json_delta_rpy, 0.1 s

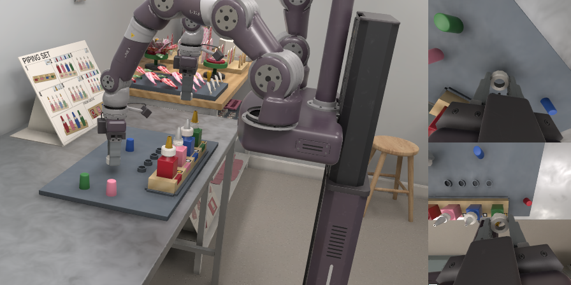R 349 -134 206, -1 0 -100, 18 -98 0, 36. L 483 96 55, 0 0 -100, 50 -86 0, 37. Base. Camera -22 1276 596, 18 -92 -35, -97 -22 10

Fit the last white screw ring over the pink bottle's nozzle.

{"right": {"position": {"x": -2.3, "y": 0.5, "z": -1.7}, "rotation": {"roll": 0.0, "pitch": 0.0, "yaw": 9.7}, "grip": 0.32}, "left": {"position": {"x": -9.5, "y": -3.0, "z": 17.8}, "rotation": {"roll": 0.2, "pitch": 0.2, "yaw": 6.8}, "grip": 0.33}}
